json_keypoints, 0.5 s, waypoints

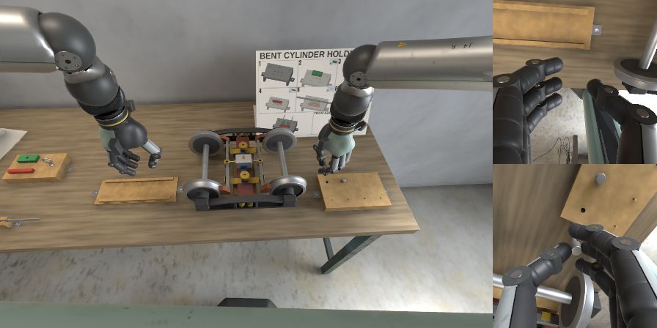R 532 -223 115, -4 -2 -100, -83 -56 5, 9, tips 0 -13 144, 23 3 145, 0 14 147, -23 6 146. L 468 270 195, -1 0 -100, 5 -100 0, 27, tips 0 23 145, 23 -22 147, 0 -22 146, -23 -21 146. Base. Head 1 54. Camera 128 0 673, 58 1 -81, 2 -100 0
{"right": {"points": [537.4, -220.2, 234.4, 544.3, -214.6, 113.8, 520.4, -230.7, 115.2], "thumb": [0.0, -12.6, 144.4], "index": [23.0, 2.6, 145.4], "middle": [0.0, 14.0, 147.4], "ring": [-23.0, 6.1, 145.6]}, "left": {"points": [468.6, 270.4, 314.6, 469.1, 246.7, 194.7, 466.6, 293.3, 194.6], "thumb": [0.0, 22.7, 144.6], "index": [23.0, -21.5, 146.7], "middle": [0.0, -21.8, 146.2], "ring": [-23.0, -21.2, 146.2]}, "base": [0.0, 0.0, 0.000], "head": [0.022, 0.944]}

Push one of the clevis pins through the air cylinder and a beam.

{"right": {"points": [562.1, -65.4, 275.7, 558.7, -67.0, 155.3, 543.0, -79.2, 157.6], "thumb": [0.0, -10.1, 143.2], "index": [23.0, 2.9, 145.6], "middle": [0.0, 7.5, 145.4], "ring": [-23.0, 5.6, 144.8]}, "left": {"points": [469.8, 272.3, 313.5, 470.3, 248.1, 193.7, 467.8, 295.2, 193.4], "thumb": [0.0, 22.8, 145.0], "index": [23.0, -21.4, 146.8], "middle": [0.0, -21.8, 146.5], "ring": [-23.0, -21.3, 146.1]}, "base": [0.1, 0.0, 0.000], "head": [0.023, 0.943]}
